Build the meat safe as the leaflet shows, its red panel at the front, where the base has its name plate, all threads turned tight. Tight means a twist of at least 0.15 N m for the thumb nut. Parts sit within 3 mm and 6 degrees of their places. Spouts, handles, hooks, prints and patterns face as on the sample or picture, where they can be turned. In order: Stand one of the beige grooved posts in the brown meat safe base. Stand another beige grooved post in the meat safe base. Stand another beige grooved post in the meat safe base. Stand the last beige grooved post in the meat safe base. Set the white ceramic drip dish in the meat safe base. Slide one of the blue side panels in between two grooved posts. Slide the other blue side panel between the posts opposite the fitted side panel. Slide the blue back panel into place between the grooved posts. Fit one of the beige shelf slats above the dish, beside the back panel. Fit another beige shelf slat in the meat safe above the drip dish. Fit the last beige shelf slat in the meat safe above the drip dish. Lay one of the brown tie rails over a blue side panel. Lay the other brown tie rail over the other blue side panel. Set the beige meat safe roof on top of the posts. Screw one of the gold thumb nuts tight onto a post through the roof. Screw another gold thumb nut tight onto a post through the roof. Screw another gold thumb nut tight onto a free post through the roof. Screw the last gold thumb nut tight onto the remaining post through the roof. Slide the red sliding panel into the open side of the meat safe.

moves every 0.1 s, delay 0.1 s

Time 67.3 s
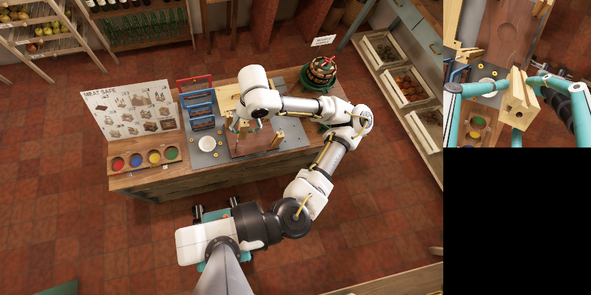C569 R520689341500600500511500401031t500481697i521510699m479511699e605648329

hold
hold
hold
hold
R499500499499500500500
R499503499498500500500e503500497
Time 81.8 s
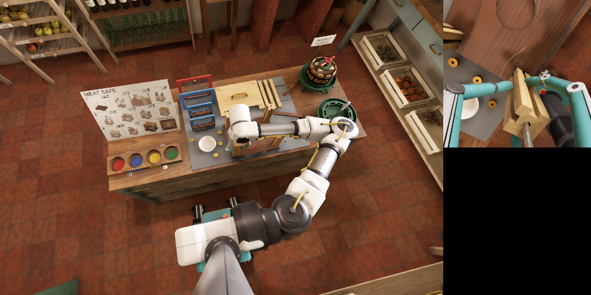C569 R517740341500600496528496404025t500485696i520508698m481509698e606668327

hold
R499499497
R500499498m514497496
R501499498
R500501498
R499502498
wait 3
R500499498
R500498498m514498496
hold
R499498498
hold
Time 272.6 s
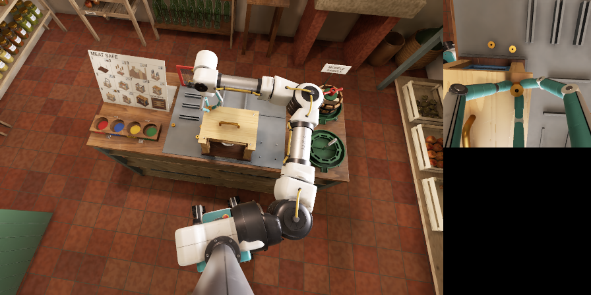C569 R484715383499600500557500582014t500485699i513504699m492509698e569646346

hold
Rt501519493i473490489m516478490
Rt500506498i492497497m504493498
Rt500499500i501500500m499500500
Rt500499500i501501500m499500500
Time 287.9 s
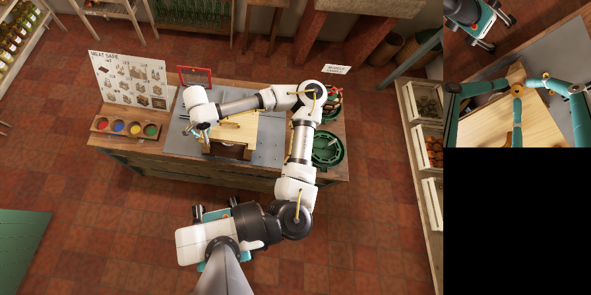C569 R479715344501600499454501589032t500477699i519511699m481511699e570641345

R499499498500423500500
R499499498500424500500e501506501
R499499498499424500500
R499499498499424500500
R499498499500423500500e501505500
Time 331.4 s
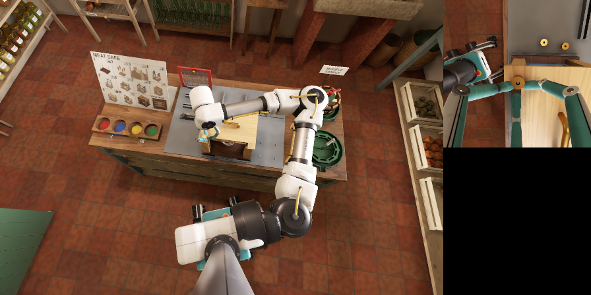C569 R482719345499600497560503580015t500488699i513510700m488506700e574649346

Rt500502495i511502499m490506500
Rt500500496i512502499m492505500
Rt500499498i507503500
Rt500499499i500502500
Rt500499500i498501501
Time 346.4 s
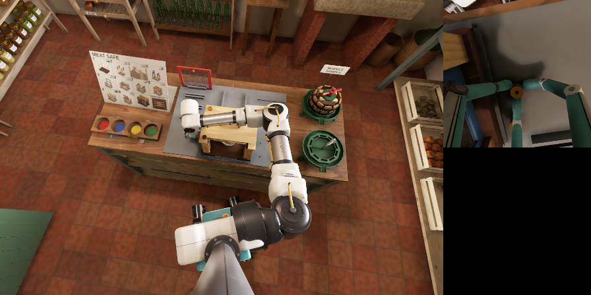C569 R464765366500600500433500574020t500485700i514508699m485509700e552676346

R500499498500499500500t500510496i488493495m514492494
R499498499i488493495
R495495500
R489490501m513491495
R481478502e485487503
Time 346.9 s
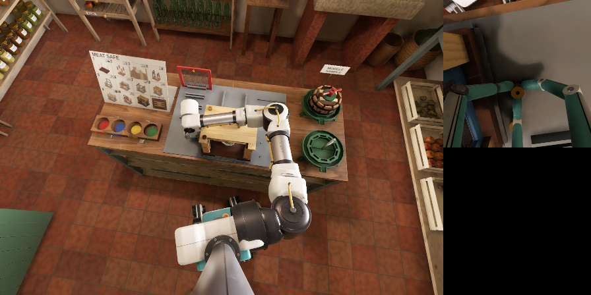C569 R464765366500600500432500574016t500487699i512507698m487508699e552676346

R476464502
R480445502
R488432500
R495422499e500460506
R499419498e502457505
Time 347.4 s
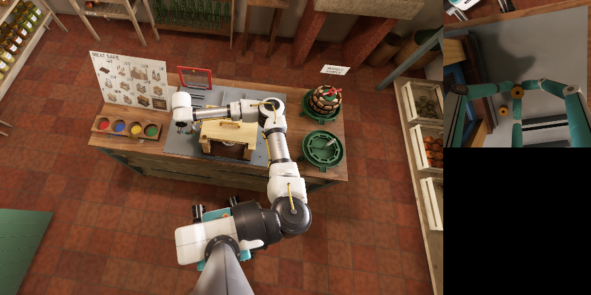C569 R457750367500600500432500574016t500487699i512507698m486508699e547668348

R500417499
R501417499500498500500i488495496
R507418499500492500500
R515422500500483500500
R528436501500467500500
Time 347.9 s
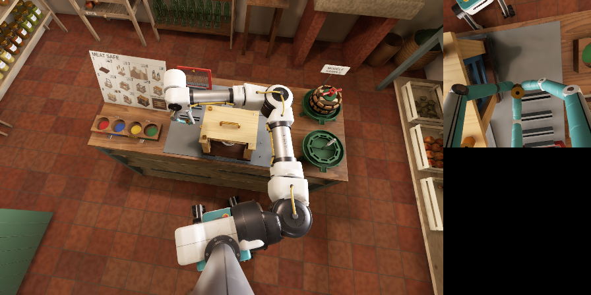C569 R457718367499600500431499572016t500487699i512507698m486508699e548651349

R540454503500453499500e535480496
R549475504500442499500e543493495
R554490505500437499500e549501493
R556501505500434499500
R556505505500433499500
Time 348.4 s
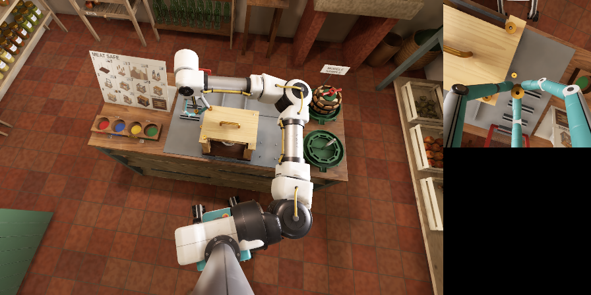C569 R470701369499600501404499528016t500487699i512507698m486508699e561644348

R556507505500432499500
R556507505500432499500
R556507504500432499500
R556507504500433499500e548510481
R556507504500433499500e547509479
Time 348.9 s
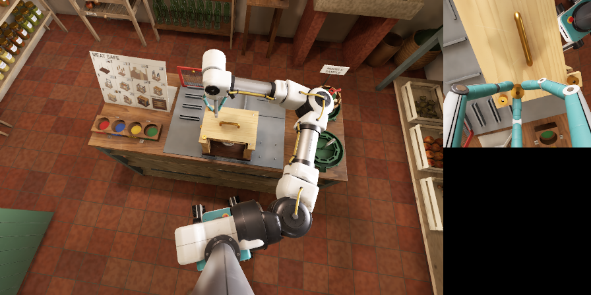C569 R495704372499600500424500434016t500487699i512507698m486508699e580650343

R556507505500433499500e546508477
R556506505499432499500e545507475
R556506505500432499500
R556506505500433499500
R554506504500435500500
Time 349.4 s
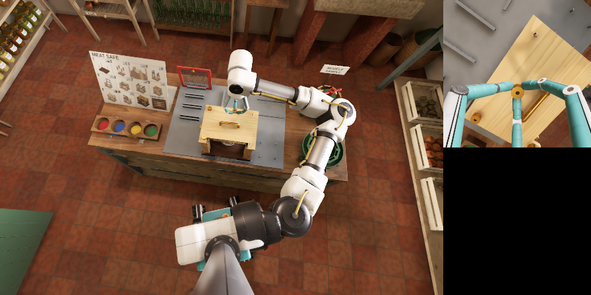C569 R517707375500600500506500400016t500487699i512507698m486508699e597652335

R548506504500442500500
R541507503500451500500
R529509502500464499500
R518510500500476499500
R509508499
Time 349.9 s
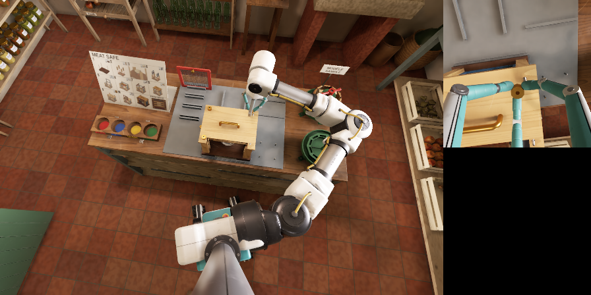C569 R535710377500600500572500431016t500487699i512507698m486508699e609655326

R503504499500494500500
hold
R499499499
hold
hold
hold
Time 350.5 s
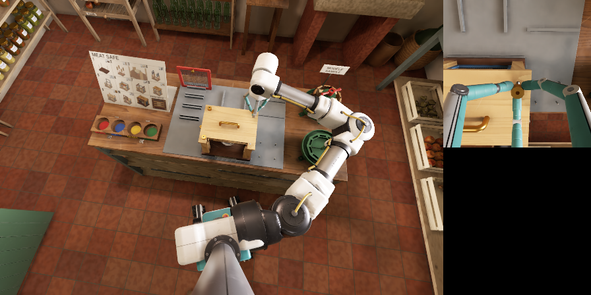C569 R537713377500600499580500440016t500487699i512507698m486508699e610656325

R500501499
R500503500
R500505500
R500506500
R499507500
R499507499
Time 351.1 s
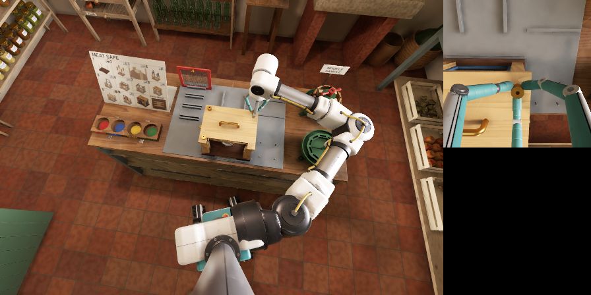C569 R538714377500600499580500439016t500487699i512507698m486508699e611657324

R499507499e501500499
R499498499e501501499
hold
hold
hold
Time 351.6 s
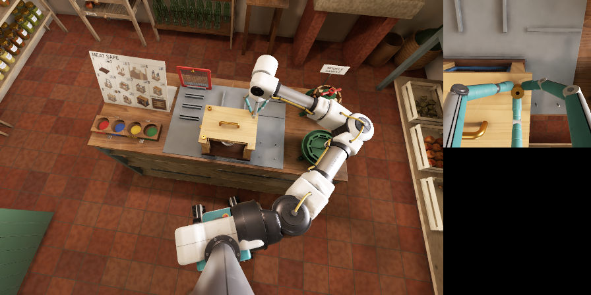C569 R538716378500600499580500439016t500487698i512508698m486508699e611657324

hold
hold
hold
R499500499
R499502499
R499503499
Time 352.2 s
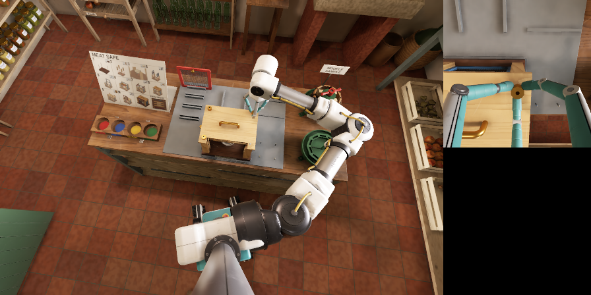C569 R538715378500600499580500439016t500487698i512508698m486508699e611657324

R499504499t500507498m515492494
R499503499
hold
hold
hold
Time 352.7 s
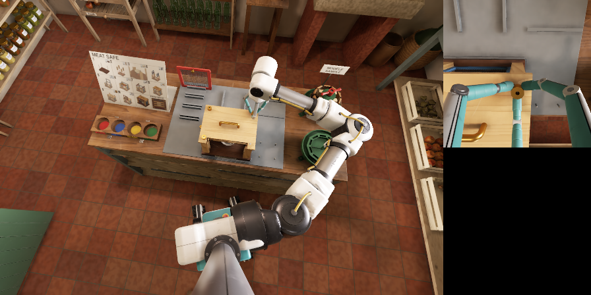C569 R538717378500600499580499439016t500487698i512508698m486508699e611658324

R500499499501523500500
R500499499501546500500
R500499499500564500500
R501499499500572500500e502499498
R501499498500574499500
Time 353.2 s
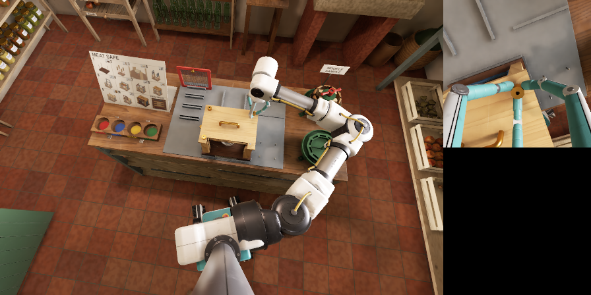C569 R538717378500600500544500410016t500487698i512507698m487509699e611658324

R500499498500576499500
R500499498500576499500
R500499497500576499500e501499499
R500499497500576499500i487496496m513490495
R499499497500576499500
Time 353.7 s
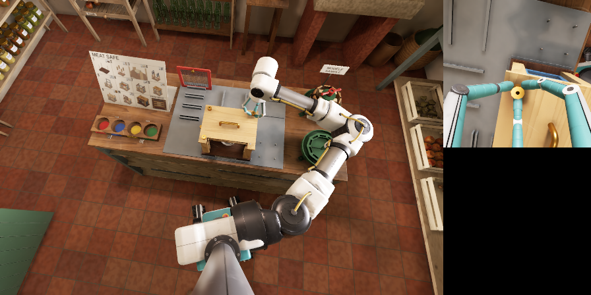C569 R538717377500600499446500416016t500487699i512507698m487509699e611658324

R499499497500576500500
R499499497500576500500e502499498
R498499497500576500500
R498499498500576499500
R498499498500576499500
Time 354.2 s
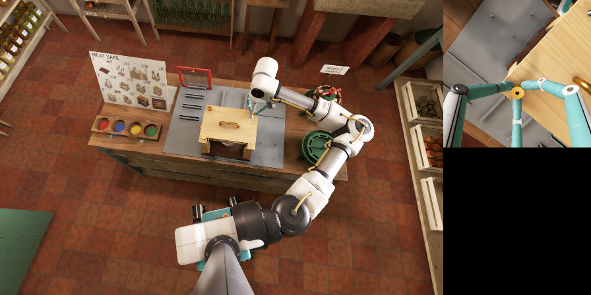C569 R538717377500600499400500502016t500487699i512507698m486508699e611658324

R498499498500576499500
R497499498500577499500e500499500
R497500499500577499500
R497499499500576500500
R498499499501576500500
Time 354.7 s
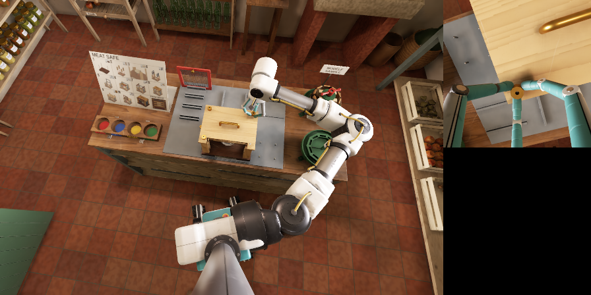C569 R538717376500600499442501582016t500487699i512507698m486508699e611658324

R498499499501576500500e501500499
R498499500500576499500
R498499500500576499500
R498499500500576500500
R499499500501576500500e502499498
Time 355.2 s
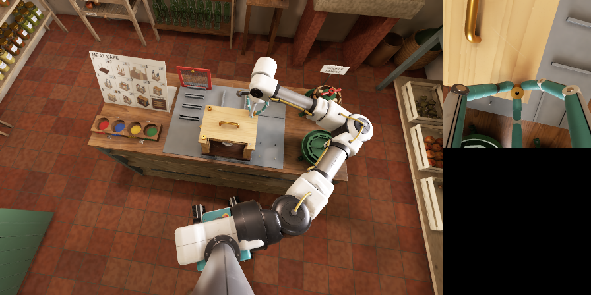C569 R537717377500600499550501587016t500487699i511507698m486508699e611658324

R499500500501576500500
R499500500500576499500
R499500500500573499500
R499499500500554500500
hold
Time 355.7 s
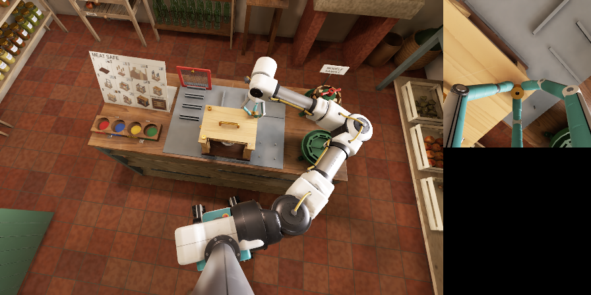C569 R537717377500600499600500504016t500487699i511507698m486508699e610658325

hold
hold
hold
hold
R500498498500498500500t500505499i491497497m511492496
R501497497500492500500t500502500i497499499m504497499
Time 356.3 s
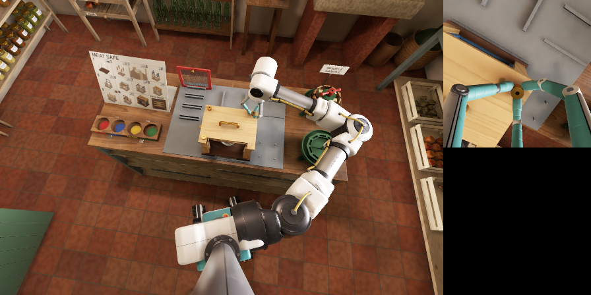C569 R537717378500600500599500486016t500487699i511507698m486508699e610658324

R501496497500473500500t500499500i501500500m499500500e505496496
R501497497500452500500i501501500m499501500
R501497498500436500500t500499499i501501500m498502500
R500497499500428500500t500499499i502501500m498502500
R500498500500425500500t500495500i505502500m495503500
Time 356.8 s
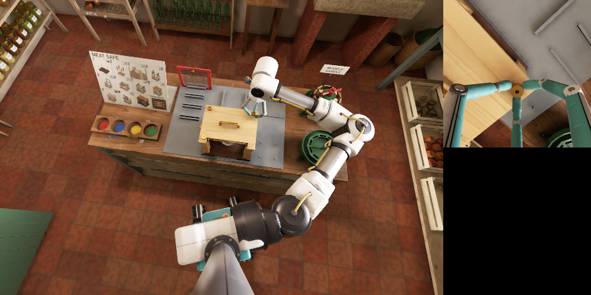C569 R538717377500600499596500526020t500484699i513509699m484509700e611657324

R499499500500424500500t500493500i505502500m497502500e501499499
R498499499500423501500t500495501
R498499499500423501500i502501501
R498499499500423501500
R499499499500424500500
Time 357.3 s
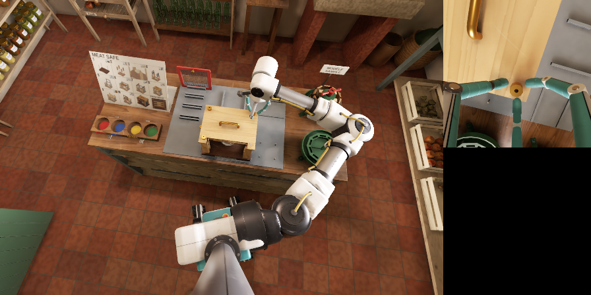C569 R538717377500600499527501596032t500477700i519511699m480511700e611658324

R498498498500424500500e500499500
R498498498500423500500
R498498498500423500500
R499499498500423500500
R499499498500423500500
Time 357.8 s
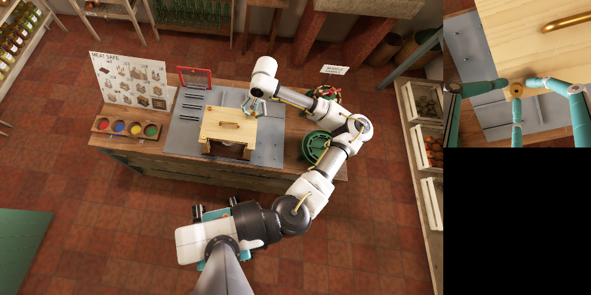C569 R538717377500600499431501572033t500477700i520512700m480511700e611658324

R499499498500423500500e501500499
R499499498500424500500
R499499498499424500500
R500499498499424500500
R500499498500423500500e501499499
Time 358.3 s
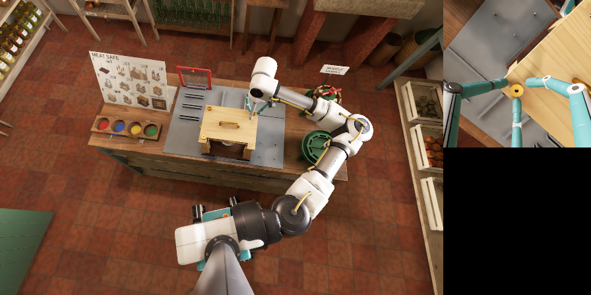C569 R538717377500600500401500487033t500477700i520512700m480511700e611658324

R500499498500423501500
R500498498500423501500
R499498498500423501500
R499498499500423500500
R499499499500423500500e501499499
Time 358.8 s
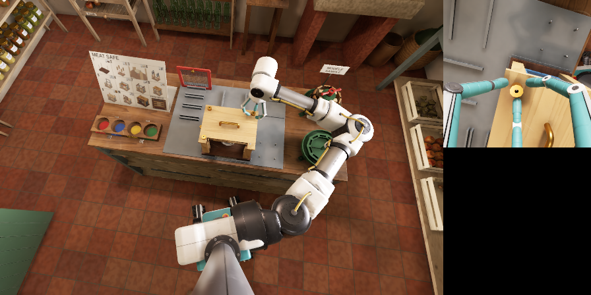C569 R538717377500600499471499404033t500477700i520512700m480511700e611658324

R500499499500424500500
R500499499500424501500
R500499499500427501500
R500499499500446500500
hold
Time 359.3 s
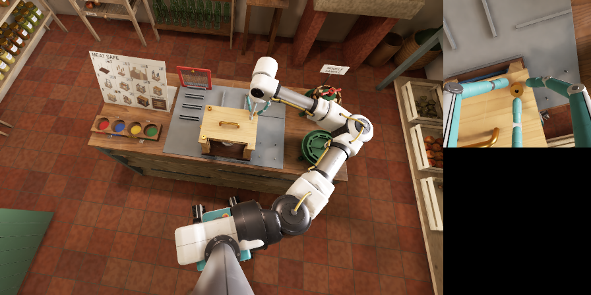C569 R538717377500600499567500426033t500477700i520512700m480511700e611658324

hold
R499498498
hold
hold
Rt500503500i497498500m503499500
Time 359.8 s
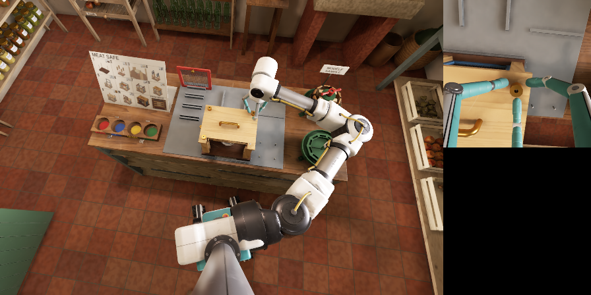C569 R538717377501600500585499447033t500477700i520512700m480511700e611659324

R498498498500501500500t500505500i495497500m505498500
R498498498500502500500t500505500i495497500m505497500
R498499499500504500500t500505500i496497500m504497500
R499499499500510500500t500504499i495497499m504497499
R499499499500520500500t500509497i488493496m511494496
R499499498501537500500t500515494i482489492m518490492e502499498
